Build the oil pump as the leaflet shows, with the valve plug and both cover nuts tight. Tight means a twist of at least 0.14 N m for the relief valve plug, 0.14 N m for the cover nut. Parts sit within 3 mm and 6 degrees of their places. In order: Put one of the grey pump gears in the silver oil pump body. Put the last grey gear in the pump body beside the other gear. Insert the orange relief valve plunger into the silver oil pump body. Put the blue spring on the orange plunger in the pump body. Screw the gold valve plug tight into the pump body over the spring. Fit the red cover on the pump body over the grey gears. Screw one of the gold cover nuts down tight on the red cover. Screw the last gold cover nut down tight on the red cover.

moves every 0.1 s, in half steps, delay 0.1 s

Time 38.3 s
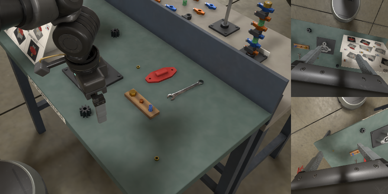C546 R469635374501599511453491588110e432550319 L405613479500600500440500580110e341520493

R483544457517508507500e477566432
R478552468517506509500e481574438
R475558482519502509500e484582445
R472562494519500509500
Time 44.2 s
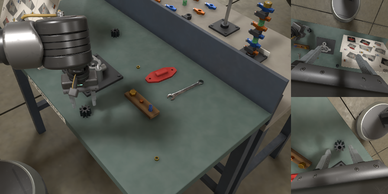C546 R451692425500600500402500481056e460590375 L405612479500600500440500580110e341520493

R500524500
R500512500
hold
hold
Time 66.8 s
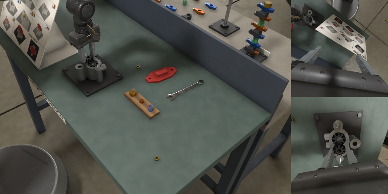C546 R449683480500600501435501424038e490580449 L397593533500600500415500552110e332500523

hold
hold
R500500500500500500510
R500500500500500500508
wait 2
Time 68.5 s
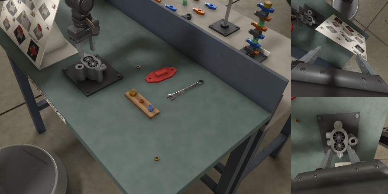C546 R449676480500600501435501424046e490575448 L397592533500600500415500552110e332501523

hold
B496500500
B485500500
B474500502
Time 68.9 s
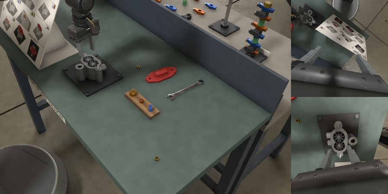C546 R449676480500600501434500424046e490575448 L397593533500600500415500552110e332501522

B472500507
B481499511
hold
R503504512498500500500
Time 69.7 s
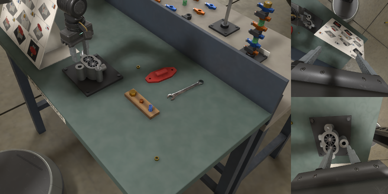C546 R444677474500600500435500424046e485575441 L392593527500600499414500551110e326501514

hold
hold
hold
hold
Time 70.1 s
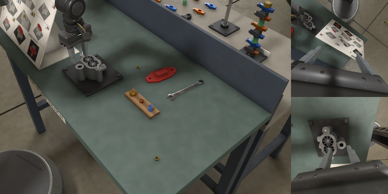C546 R443676471500600501435501424046e485575440 L391592525500600500415500552110e326501514

R504486494500504500486 B500500500
R509472489500512500500
R528476478500522500500
R553496468500532500500
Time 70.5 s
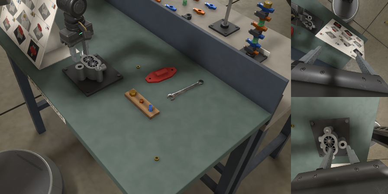C546 R444674471500600500432500426036e485573439 L391593525500600500415500552110e326501514

R580516454500542500500
R599526441500548500500e522530373 Le500500500
R605530432500552500500
R605528432500552500500
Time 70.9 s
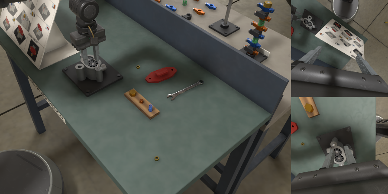C546 R460676462500600500414500449032e490577415 L391593525500600500415500552110e326501514

R603528434500554500500
R603528436500554500500
R603530438500554498500
R603528440500552498500e491506435
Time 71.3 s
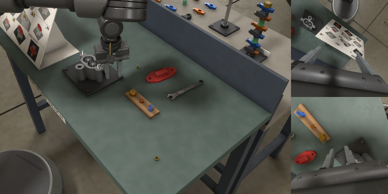C546 R477681450499600500402500478032e489579400 L391593525500600500415500552110e326501514

R595526441500548500500e492504453
R582522448500540500500e493502465
R557516464500528500500
R534508478500518498500
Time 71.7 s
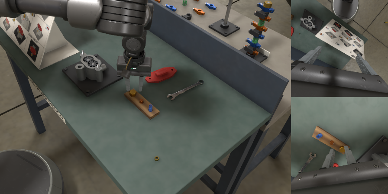C546 R496686439499600501400499510032e488580390 L391592525500600500415500552110e326501514

R517502493500510498500
R508502497
hold
hold
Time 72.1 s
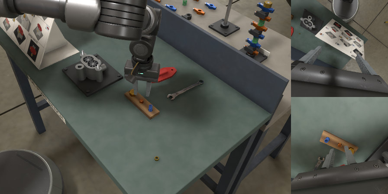C546 R501687436500600501402500519032e488581389 L391593525500600500415500552110e326501514

hold
R498498500
hold
hold
hold
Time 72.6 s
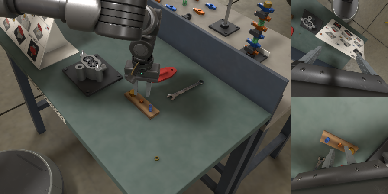C546 R501687436500600500402500519032e488581389 L391593525500600500415500552110e326501514

R498514500
R498526500e500518504
R498536500e501520510
R500536500
R500530500
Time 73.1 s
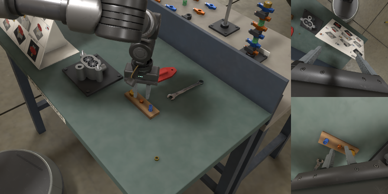C546 R500691436500600500402500518032e488583390 L391593525500600500415500552110e326501514

R498524500
R498514500
hold
hold
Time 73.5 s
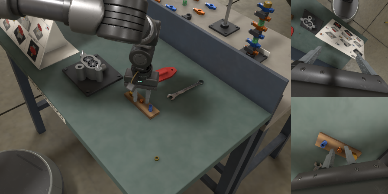C546 R500696436500600500402500518032e488585392 L391593525500600500415500552110e326501514

R500498500500500500475
hold
hold
hold
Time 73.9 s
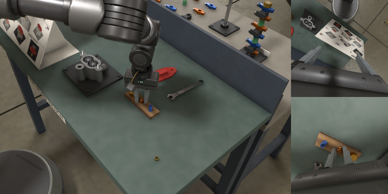C546 R500696436500600500402500518013e488585392 L391593525500600500415500552110e326501514

hold
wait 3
R500490500
R498476500
R496456502
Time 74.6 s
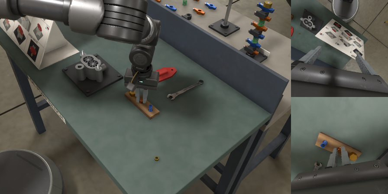C546 R500695436500600500402500518012e488585391 L391593525500600500415500552110e326501514

R487442507
R464448519
R437460535
R410472551
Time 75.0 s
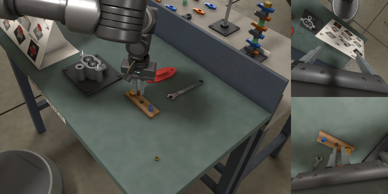C546 R496686438500600501402500519012e487582388 L391593525500600500415500552110e326501514

R393474562500498500500
R385474567e513490571
R383474567500496502500
R383474565
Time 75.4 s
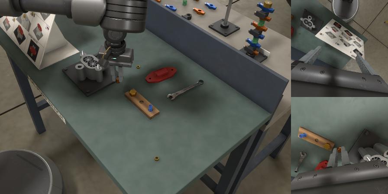C546 R476681450501600501402501518012e489581396 L391593525500600500415500552110e326501514

R381476565
R385476564
R391478562500498500500
R410484551
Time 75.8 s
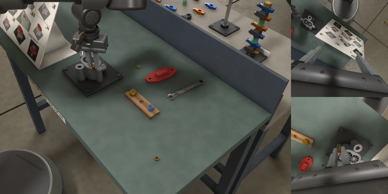C546 R452676463500600501401500516012e489581424 L391593525500600500415500552110e326501514

R431492539e479496593
R458506523500500502500
R481514511
R494516502
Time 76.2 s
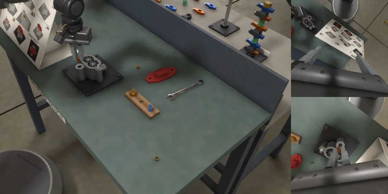C546 R442675469500600500401500515012e486580436 L391593525500600500415500552110e326501514

R500508500
R500504500
hold
hold
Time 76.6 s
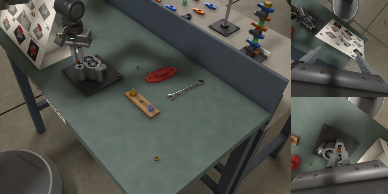C546 R442677469500600501401500516012e486582436 L391593525500600500415500552110e326501514

hold
hold
hold
hold
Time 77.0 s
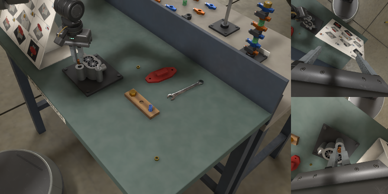C546 R442677469500600501401500515012e486582436 L391593525500600500415500552110e326501514

hold
R498506500
R498512500
R500514500
R500512500
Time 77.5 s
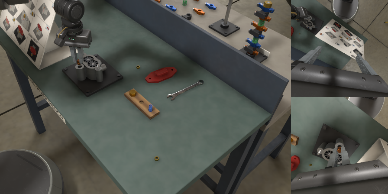C546 R442679469500600500401500515012e486584437 L391593525500600500415500552110e326501514

R500512500
R500512500
R500512500
R500512500
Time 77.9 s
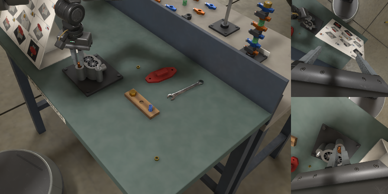C546 R442681469500600500401500515012e486585437 L391593525500600500415500552110e326501514

R500512500
R500510500
R498506500
hold
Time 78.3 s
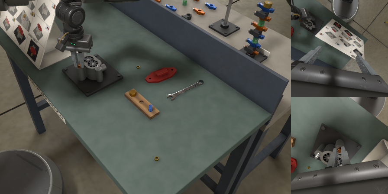C546 R442683469500600501401500515012e485587437 L391593525500600500415500552110e326501514

hold
R500500500
hold
R500500500500500500510
R500500500500500500508
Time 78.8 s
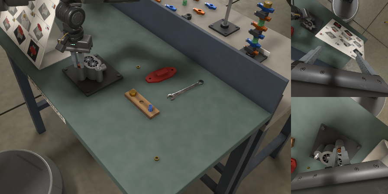C546 R442684469500600501401500515018e485587437 L391593525500600500415500552110e326501514

hold
hold
hold
hold
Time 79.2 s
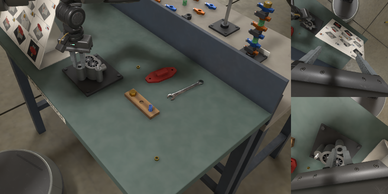C546 R442684469500600501401500515020e485587437 L391593525500600500415500552110e326501514

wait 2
R500480498500502500500
R502462496500506500500
R515456491500514500500
R530466480500520500512
R559484460500530500500
